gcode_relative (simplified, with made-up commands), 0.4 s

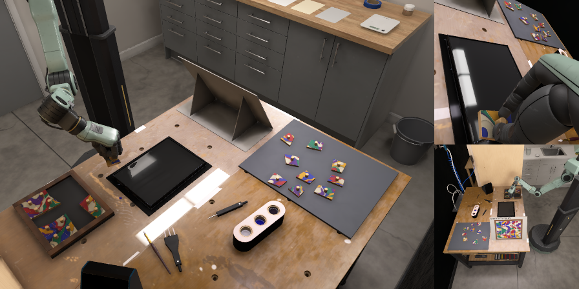R 455 472 129, 0 1 -100, -42 91 1, 2, tips 20 39 148, 22 67 150, 8 53 87, -13 49 77. Base. Camera 1145 1133 1027, -67 -25 -69, -35 94 0

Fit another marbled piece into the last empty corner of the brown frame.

G91 G1 X57.3 Y-82.8 Z-20.0 A-0.1 B-0.3 C5.7 S0.0
